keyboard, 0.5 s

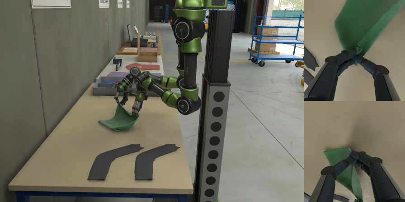R -209 636 1792, -19 97 -13, 80 23 55, 0, tips 0 -7 144, 12 0 146, -12 5 147. L -90 636 1615, -28 95 -15, 32 24 92, 0, tips 0 9 144, 12 -4 147, -12 -3 146. Base. Camera 1556, 1 32 95, 100 -2 0

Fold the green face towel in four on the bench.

R> a10 r56 s7 i1 l2 L> a9 r56 s7 i2 q4 j7
